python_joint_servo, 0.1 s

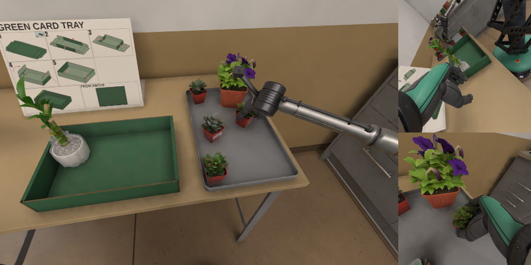R joints 58 56 -64 106 26 -75 114, 590 -262 851, 33 26 -91, 59 -80 -1, 46, tips 16 16 124, 21 77 126, 4 76 126, -13 75 122, -27 73 109. L joints 70 61 -38 52 105 -111 -96, 483 471 964, 0 -7 -100, 2 100 -7, 37, tips 15 -21 124, 21 -73 126, 4 -73 125, -12 -73 121, -27 -75 109. Torso joints 234. Base. Head -10 40. Camera 142 -15 1283, 66 -13 -74, -17 -99 2
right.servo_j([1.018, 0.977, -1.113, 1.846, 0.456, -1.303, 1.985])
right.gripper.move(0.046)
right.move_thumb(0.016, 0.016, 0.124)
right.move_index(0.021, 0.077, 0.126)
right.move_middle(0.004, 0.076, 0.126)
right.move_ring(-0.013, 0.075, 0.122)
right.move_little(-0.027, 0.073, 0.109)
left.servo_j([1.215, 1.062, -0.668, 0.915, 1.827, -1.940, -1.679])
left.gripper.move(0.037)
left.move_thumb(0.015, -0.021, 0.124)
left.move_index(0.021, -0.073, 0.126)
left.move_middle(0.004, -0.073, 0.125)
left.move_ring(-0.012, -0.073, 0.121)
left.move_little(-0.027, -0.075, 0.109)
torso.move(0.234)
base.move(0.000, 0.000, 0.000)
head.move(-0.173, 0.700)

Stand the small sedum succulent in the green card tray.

right.servo_j([1.044, 0.990, -1.087, 1.874, 0.493, -1.342, 1.958])
right.gripper.move(0.031)
right.move_thumb(0.016, 0.034, 0.121)
right.move_index(0.021, 0.067, 0.124)
right.move_middle(0.004, 0.070, 0.124)
right.move_ring(-0.013, 0.073, 0.122)
right.move_little(-0.027, 0.072, 0.109)
left.servo_j([1.214, 1.063, -0.668, 0.916, 1.828, -1.940, -1.679])
left.move_index(0.021, -0.072, 0.126)
head.move(-0.172, 0.700)
